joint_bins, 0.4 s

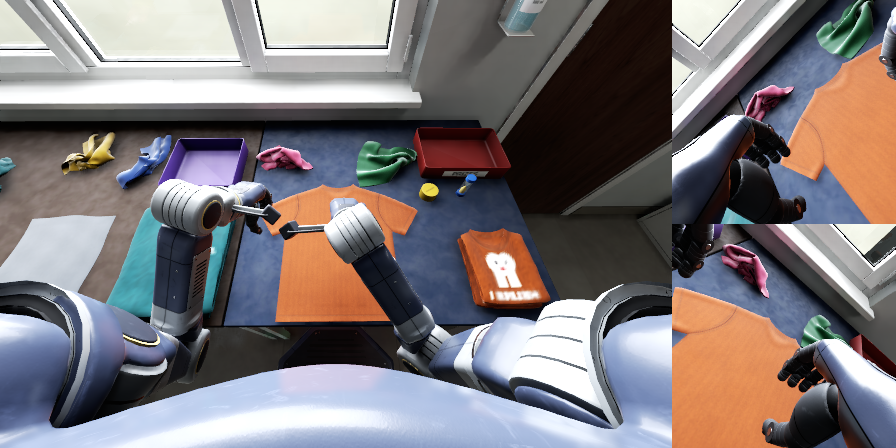R joints -47 12 1 120 -26 -102 33, 371 -7 154, 0 0 -100, 100 2 0, 46, tips 15 16 124, 21 77 125, 4 78 125, -12 79 122, -27 82 110. L joints 59 19 -66 131 15 -100 11, 395 176 176, -1 1 -100, -99 15 1, 47, tips 15 -15 124, 21 -78 126, 4 -78 125, -12 -79 122, -28 -81 110. Torso joints 582. Base. Head 0 60. Camera 99 1 667, 50 0 -87, 0 -100 0

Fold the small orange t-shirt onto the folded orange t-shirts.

134 93 132 158 135 137 122 121 128 124 128 128 131 128 128 128 129 128 127 128 128 128 128 52 160 134 92 122 140 178 123 128 128 128 128 127 128 128 129 128 128 128 128 128 128 128 128 128 128 128 128 128
